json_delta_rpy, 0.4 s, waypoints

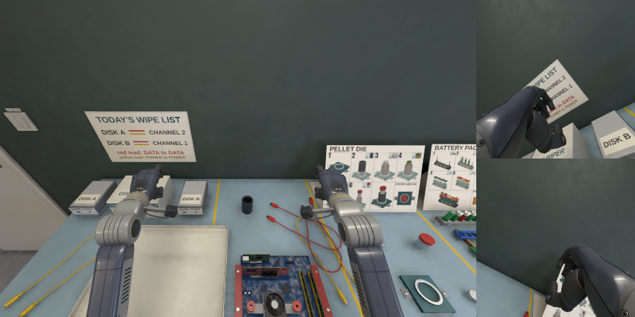R 558 -271 239, 67 -6 -74, 74 -6 67, 16, tips 17 25 107, 17 69 107, 6 44 74, -10 40 66, -22 39 59. L 560 268 239, 67 6 -74, -74 -6 -67, 15, tips 17 -25 106, 17 -68 107, 6 -43 75, -10 -40 66, -21 -39 60. Base. Head 0 37. Camera 120 0 682, 79 0 -61, 0 -100 0

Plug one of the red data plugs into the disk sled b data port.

{"right": {"position": {"x": -0.6, "y": 40.1, "z": -71.3}, "rotation": {"roll": 16.9, "pitch": 17.7, "yaw": -8.3}, "thumb": {"thumb_x": 0.0, "thumb_y": -0.1, "thumb_z": 0.0}, "index": {"index_x": 0.0, "index_y": 0.7, "index_z": 0.3}, "middle": {"middle_x": 0.0, "middle_y": 0.1, "middle_z": 0.3}, "ring": {"ring_x": -0.1, "ring_y": -0.6, "ring_z": 0.5}, "little": {"little_x": 0.2, "little_y": 0.1, "little_z": 0.0}}, "left": {"position": {"x": -0.6, "y": 0.4, "z": 0.4}, "rotation": {"roll": -0.1, "pitch": 0.0, "yaw": 0.0}, "thumb": {"thumb_x": 0.1, "thumb_y": 0.1, "thumb_z": 0.0}, "index": {"index_x": -0.1, "index_y": -0.1, "index_z": 0.0}, "middle": {"middle_x": 0.0, "middle_y": 0.0, "middle_z": 0.1}, "ring": {"ring_x": 0.1, "ring_y": -0.1, "ring_z": 0.6}, "little": {"little_x": 0.7, "little_y": -0.1, "little_z": 0.0}}}
